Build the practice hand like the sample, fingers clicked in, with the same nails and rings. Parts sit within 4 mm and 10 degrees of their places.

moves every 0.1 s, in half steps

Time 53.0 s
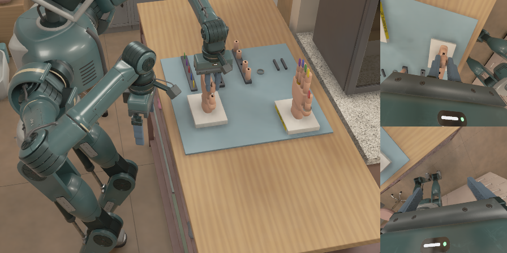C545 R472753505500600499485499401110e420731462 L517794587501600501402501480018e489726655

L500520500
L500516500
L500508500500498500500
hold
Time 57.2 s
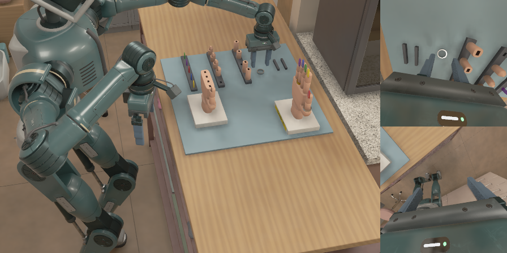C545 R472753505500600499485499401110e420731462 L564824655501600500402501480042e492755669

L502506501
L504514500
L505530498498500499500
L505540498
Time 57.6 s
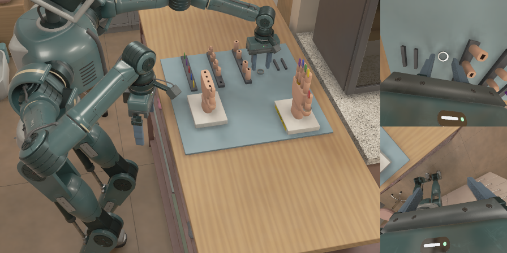C545 R472753504500600499485499401110e420731462 L565828655501600499402501480042e492757667

L503534499
L503520499
hold
hold
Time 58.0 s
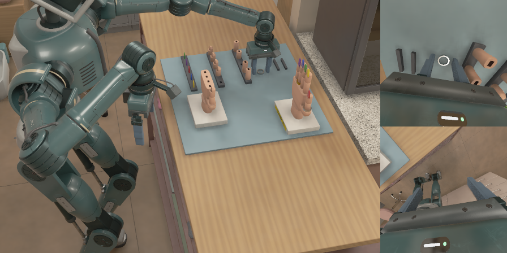C545 R472753505500600499485499401110e420731462 L566832654501600499402501480042e493761664

L500500500500500500460
L500500500500500500460
L500500500500500500464
hold
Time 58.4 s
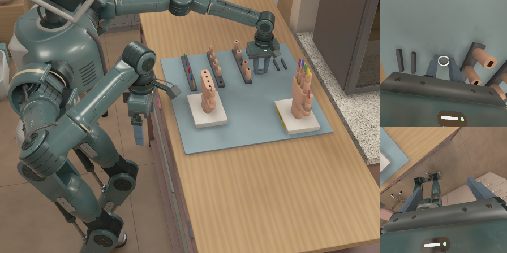C545 R472753505500600499485499401110e420731462 L566832654501600499402501480026e493761665

hold
L500494500
L500486500
L498462495
L494438489
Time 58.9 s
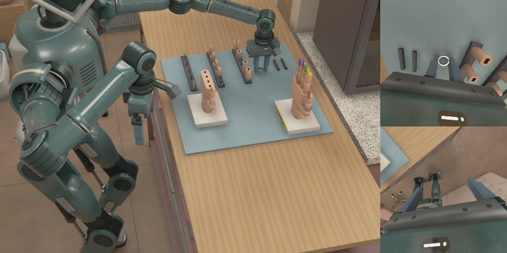C545 R472753505500600499485499401110e420731462 L566828654501600499402501480025e492759666

L482420474e490438531
L471414454e486430531
L460420439e486434525
L452430430
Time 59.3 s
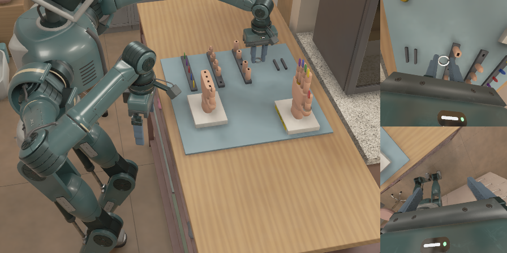C545 R472753505500600499485499401110e420731462 L559811645501600500402501480025e490745672

L450438424
L447444421
L445450416
L445454416e493460486
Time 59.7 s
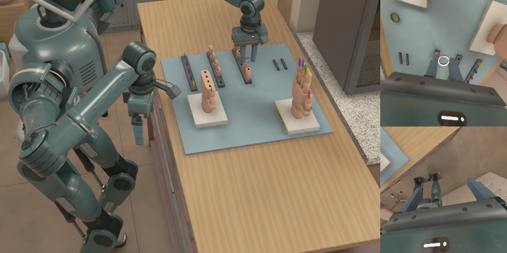C545 R472753505500600499485499401110e420731462 L548799628501600500402501480025e487736673

L439460420
L434464422
L433466418
L439468414e499470463
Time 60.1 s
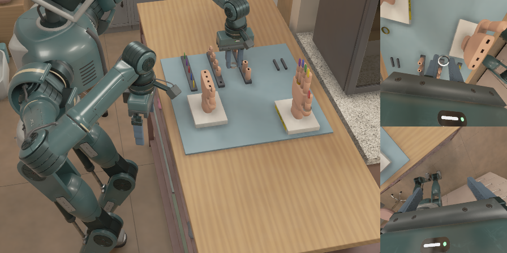C545 R472753505500600499485499401110e420731462 L534791611501600500402501480025e486729670

L441470410e501470453
L442474413e502474451
L447480421
L455488433
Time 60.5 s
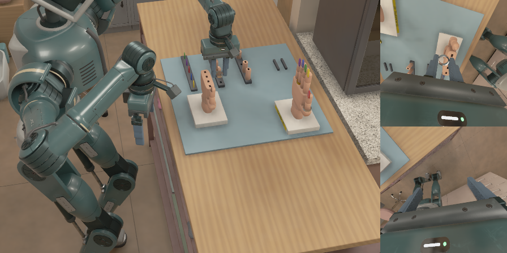C545 R472753504500600499485499401110e420731462 L521785593501600500402501480025e487723660

L472504457
L487516480
L496520494
L498516499
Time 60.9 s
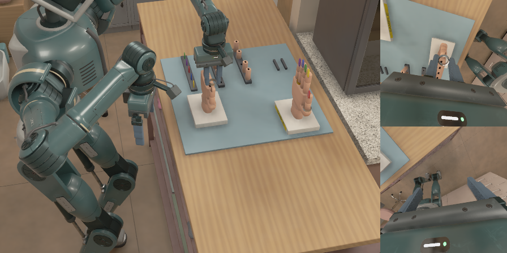C545 R472753505500600499485499401110e420731462 L517787587501600500402501480025e488724656

L500508500
hold
hold
hold
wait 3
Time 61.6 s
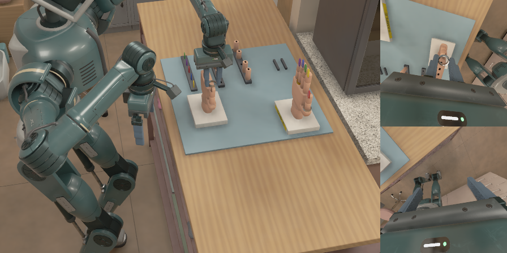C545 R472753505500600499485499401110e420731462 L517788587501600500402501480025e488724656

L500504500
L500510500
L498518499
L498524499503500499500e502504494
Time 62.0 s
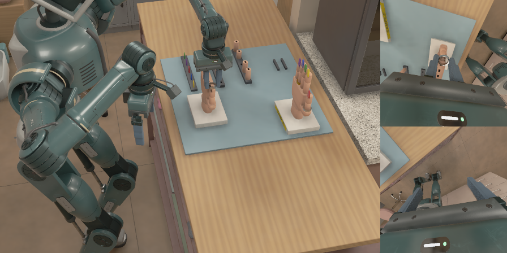C545 R472753505500600499485499401110e420731462 L517791587501600500402501480025e488725656

L500526500e502504494
L500526500e503506497
L502530501e504512500
L502532501e505514498
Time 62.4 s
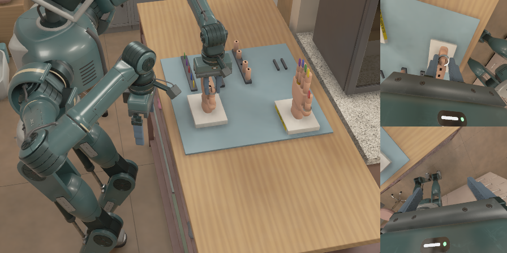C545 R472753505500600499485499401110e420731462 L517797587501600501402501480025e489727655

L500538500e507518498
L500542500e508518497
L500540500e506516496
L500532500
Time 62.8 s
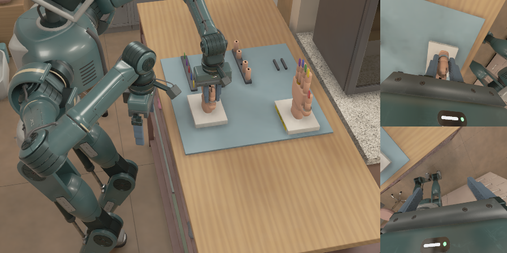C545 R472754505500600499485499401110e420731462 L517806587501600501402501480025e490730654

L500520500
L500512500
hold
hold
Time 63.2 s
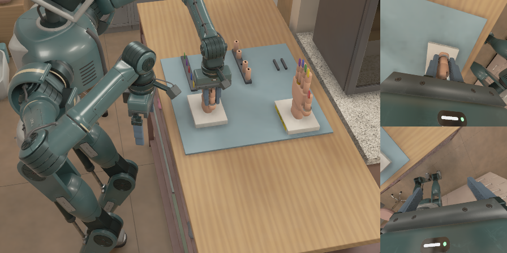C545 R472753504500600499485499401110e420731462 L517808587501600501402501480025e491732654

hold
L500500500500500500515
hold
hold
hold
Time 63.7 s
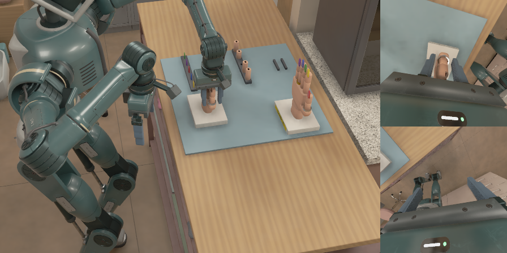C545 R472753505500600499485499401110e420731462 L517808587501600501402501480040e491732654

L500498500
L500492500
L499476502
L500452504
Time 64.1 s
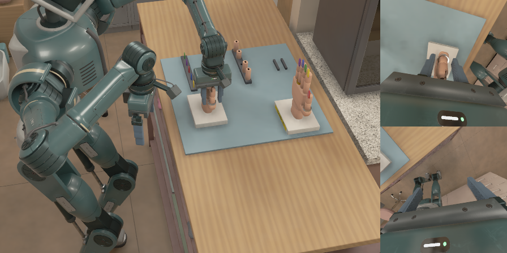C545 R472753505500600499485499401110e420731462 L517806587501600501402501480040e490731654

L496436516
L491430535e481464538
L483442560500500500478e474464561
L476460583e468476582
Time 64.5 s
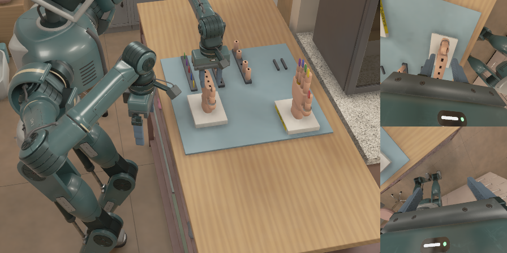C545 R472753504500600499485499401110e420731462 L515792594502600501402502480039e486724663

L473482597e465492594
L472500603e463504595
L472516603e459512593
L471524600e456522590
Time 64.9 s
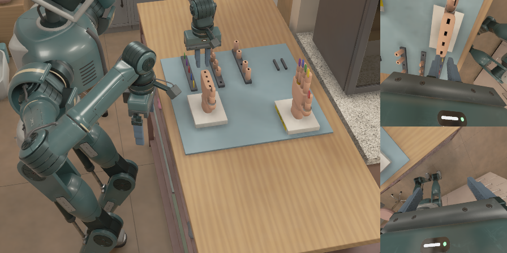C545 R472753505500600499485499401110e420731462 L509791616502600500402502480018e478724684

L472532599e451528586
L474538599e447534580
L475544596
L474550593
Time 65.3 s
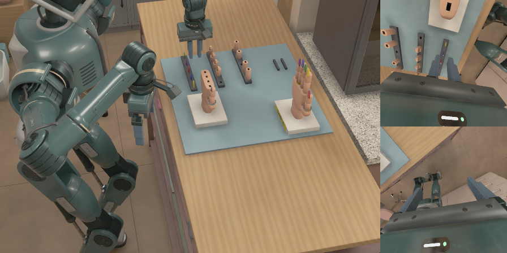C545 R472753505500600499485499401110e420731462 L503799637501600500402501480018e466732702

L475560585
L480568574e453560548
L487566551
L492560527502500501500
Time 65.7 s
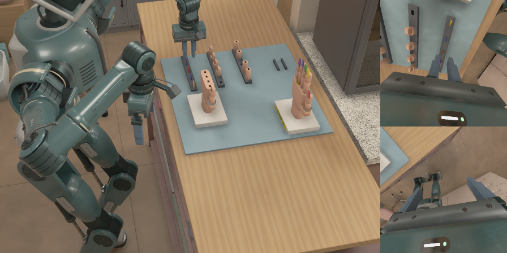C545 R472753505500600499485499401110e420731462 L499813652501600500402501480018e456743713

L497546507
L500530500e504520501
L502514501
hold
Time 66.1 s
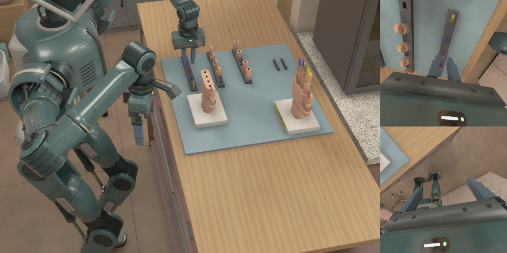C545 R472753505500600499485499401110e420731462 L499820653501600500402501480018e456747713

hold
hold
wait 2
L500504500
L500512500
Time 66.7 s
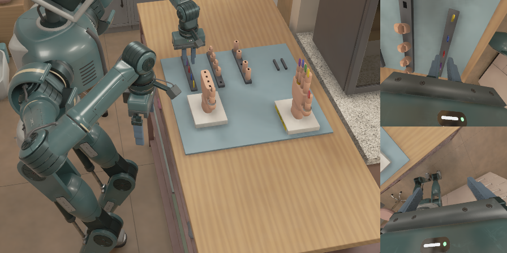C545 R472753504500600499485499401110e420731462 L499820653501600500402501480018e456747713

L500522500
L499530497499498502500
L499526497
L500516500500500500500
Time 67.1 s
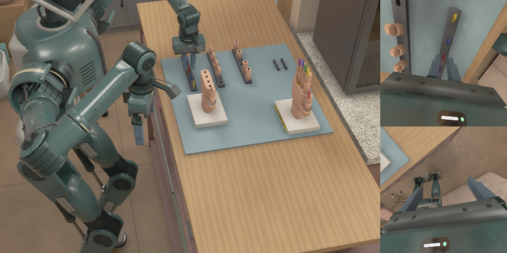C545 R472753505500600499485499401110e420731462 L499826653500600500402500480018e458749712

hold
L500502500
L500500500500500500482
hold
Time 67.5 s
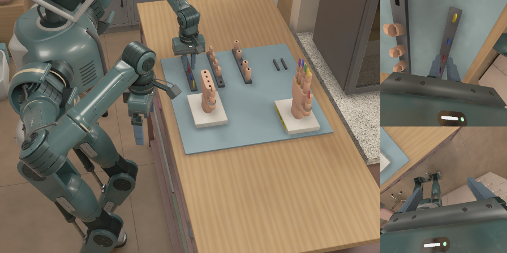C545 R472753505500600499485499401110e420731462 L499826653500600500402500480012e458749712

hold
hold
hold
L500494500
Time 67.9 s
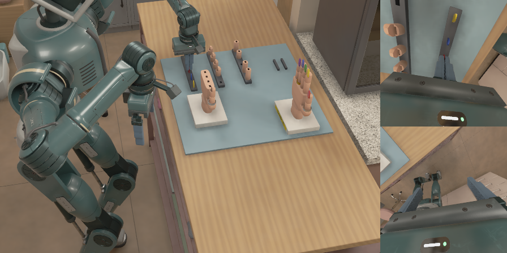C545 R472753505500600499485499401110e420731462 L499826653500600500402500480002e458749712

L500484500
L499462497
L501438492
L508420475
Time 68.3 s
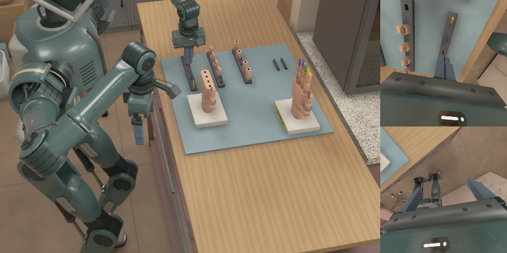C545 R472753505500600499485499401110e420731462 L499816652501600500402501480002e457747713

L512412458e527460476
L518414438e540448464
L521422425497500501500
L523434414
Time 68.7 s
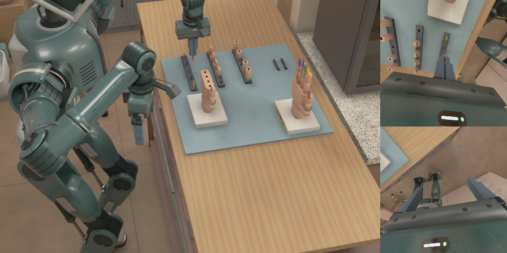C545 R472753504500600499485499401110e420731462 L503798638500600500402500480002e465738705

L523442410
L524448406
L526454403501500498500e551458415
L526460401e545458408
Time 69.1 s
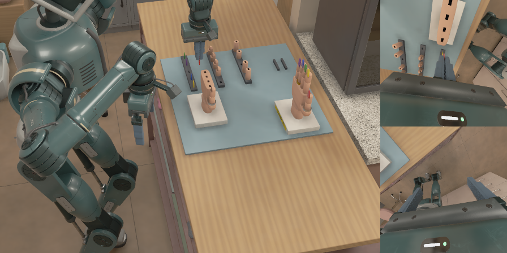C545 R472753505500600499485499401110e420731462 L508787618501600501402501480002e477729689

L527462399
L527468399
L526474401
L523480408
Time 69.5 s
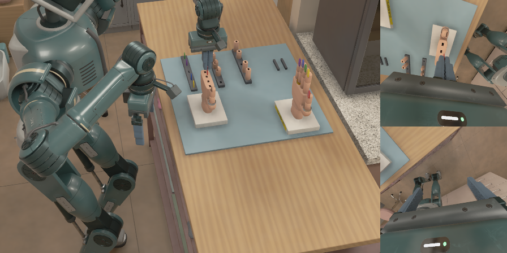C545 R472753505500600499485499401110e420731462 L514781596501600501402501480002e485724668

L520488422e516494422
L513502451e509498450
L507516477e506506479
L504520495e504508495
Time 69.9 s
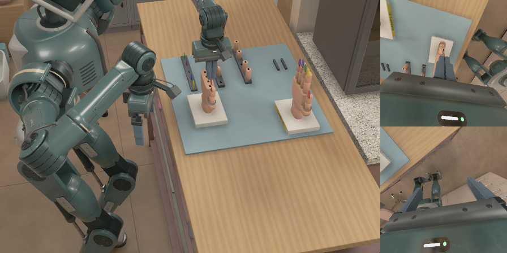C545 R472753505500600499485499401110e420731462 L516782587501600501402501480002e488724656

L502518501
L500510500
hold
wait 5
L500504500
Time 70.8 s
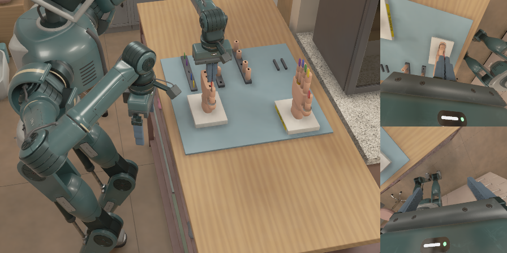C545 R472753505500600499485499401110e420731462 L516784587501600501402501480002e488725656

L500510500
L501518503
L502522501499502502500
L500524500
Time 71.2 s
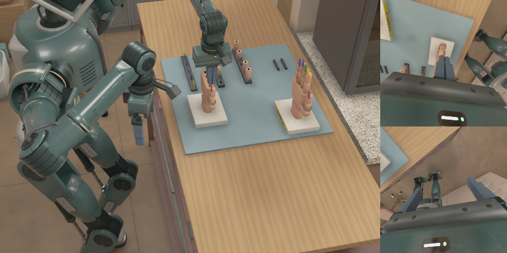C545 R472753505500600499485499401110e420731462 L516787587501600500402501480002e489727657

L501522498500500500500
L501514498
L499508497
hold
